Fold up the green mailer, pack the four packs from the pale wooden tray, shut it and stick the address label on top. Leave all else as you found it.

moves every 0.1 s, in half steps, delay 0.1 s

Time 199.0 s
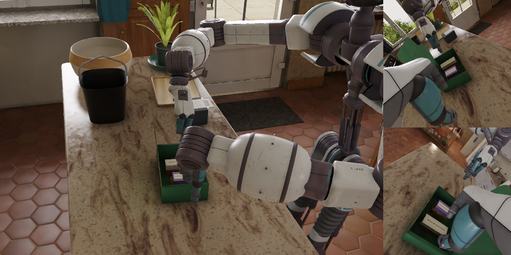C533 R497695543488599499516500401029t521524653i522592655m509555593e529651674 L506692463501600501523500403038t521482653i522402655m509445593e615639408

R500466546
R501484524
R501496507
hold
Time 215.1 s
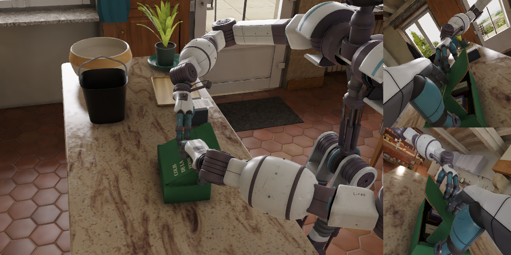C533 R501704545502592461492462408086t523505653i530613655m506611655e544657693 L509705499488592537539538416087t523495653i530387655m506389654e622657408

R516538508506496501500t499500500i499498500 L518538496
R510520503i499497500 L510520500i501503500
Rt499500500
R500500500i500498500
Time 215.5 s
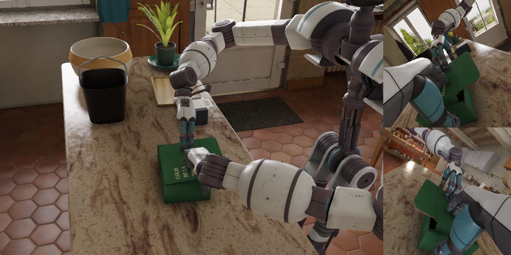C533 R503711547503594467497467406087t522505653i529612655m505612655e544659693 L512712498491594532536533413087t522496653i530388655m506389654e623658408

hold
R498492504t500498500i501501500m500502500 L499486496t499502500i499498500m500498500
R497474510e502482509 L499462488i499497500
R500452510503500500500t500503500i500496500m500496500e496470508 L490446487496496495500t500503500i499496500m500496500
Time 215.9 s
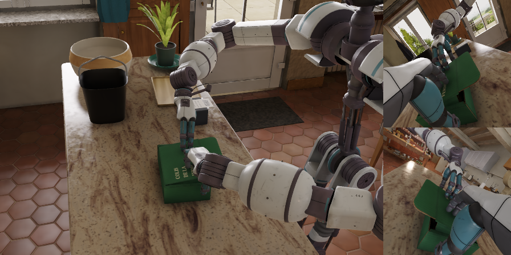C533 R503710547503594467497467406088t521504653i530612654m505612655e544657694 L512710497491594532536533413089t521497653i530388655m506388654e623657408

R505438503509496498500t500507500i500492500m500492500e487464500 L480450498492486486500t500503500i500497500e473454498
R514444492516492498500t500511500i500489500m500489500 L472472512488478479500i500498500
R515454478523490497500t500511500i500489500m500489500 L465484520487476477500
R521470468528490496500t500510500i500489500m500489500 L466498522487476474500
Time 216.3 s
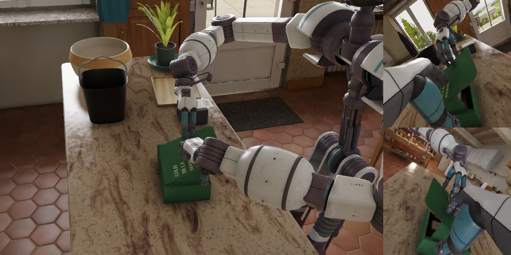C533 R505699548505596472499472404075t522510653i530605654m505605655e542652693 L509701497497596527546526415095t521500653i530385655m506385654e618650408

R524476463528490496500t500510500i500489500m500489500 L466500522486474476500
R526472462528488496500t500509500i500494500m500495500 L466496519486474476500
R526472465528488496500t500509500i500495500m500495500 L469496522486474476500e443458525
R526472465528488496500t500499500i500499500m500499500 L470500524486474476500
